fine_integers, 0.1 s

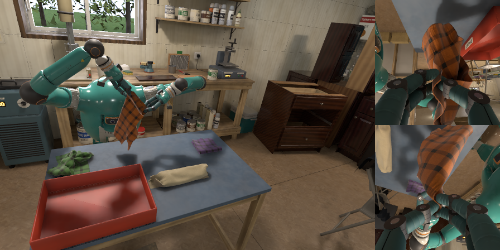R 388 38 350, -14 54 -83, -90 -42 -13, 0, tips 0 -7 144, 12 6 146, -12 5 145. L 368 125 245, 8 -84 -54, 100 5 8, 0, tips 0 4 143, 12 -5 145, -12 -5 145. Base. Camera 1330 -113 689, -79 40 -46, 40 91 11
38755,3828,34962,-22787,13849,5842,0,0,-665,14378,1151,577,14559,-1151,548,14541,36836,12539,24520,15885,15969,-7865,0,0,428,14284,1152,-545,14473,-1152,-547,14543,0,0,0

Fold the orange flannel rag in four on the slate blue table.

36780,4484,34659,-21988,14182,5845,0,0,1207,13299,1152,-962,13768,-1152,-886,13747,35150,14519,25553,16637,16786,-6709,0,0,-1242,13323,1151,833,13851,-1151,939,13818,0,20,0
